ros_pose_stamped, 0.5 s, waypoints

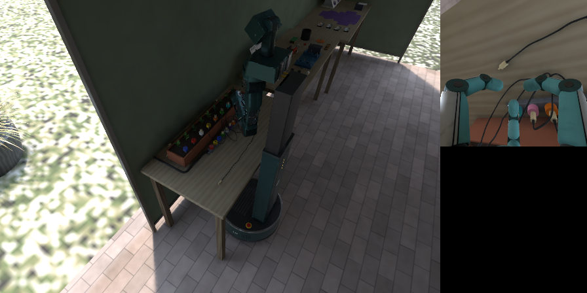R 194 -266 918, -14 -20 -97, 72 65 -23, 39, tips 0 -28 137, 23 14 137, -24 14 137. Base. Camera -397 1081 2154, 37 -57 -73, -85 -53 -1
pose: {position: {x: 0.1940, y: -0.2660, z: 0.9179}, orientation: {x: -0.401, y: -0.908, z: 0.119, w: 0.022}}
gripper: {position: 0.0385}
thumb: {thumb_x: 0.0000, thumb_y: -0.0284, thumb_z: 0.1367}
index: {index_x: 0.0234, index_y: 0.0135, index_z: 0.1367}
middle: {middle_x: -0.0236, middle_y: 0.0136, middle_z: 0.1369}
base: {forward: 0.0000, left: 0.0000, turn_left: 0.000}

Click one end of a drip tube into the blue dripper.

pose: {position: {x: 0.1657, y: -0.3074, z: 0.8819}, orientation: {x: -0.551, y: -0.833, z: 0.031, w: -0.039}}
gripper: {position: 0.0225}
thumb: {thumb_x: 0.0000, thumb_y: -0.0246, thumb_z: 0.1360}
index: {index_x: 0.0199, index_y: 0.0111, index_z: 0.1356}
middle: {middle_x: -0.0198, middle_y: 0.0110, middle_z: 0.1358}
base: {forward: 0.0003, left: 0.0000, turn_left: 0.001}
